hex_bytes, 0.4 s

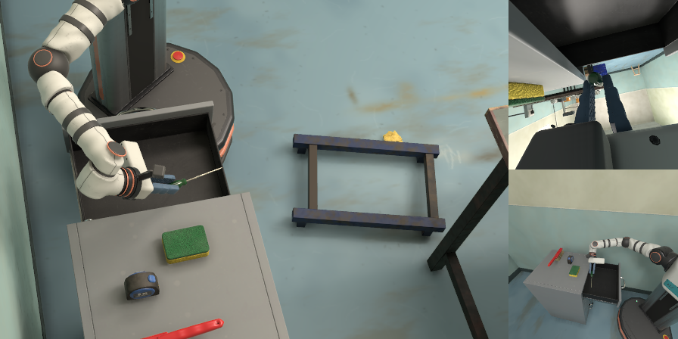R -27 1673 857, 74 62 26, -35 3 93, 16. Camera 1834, 8 87 48, 100 -10 0

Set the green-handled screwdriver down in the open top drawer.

AF9AF69966D57E463BFF8
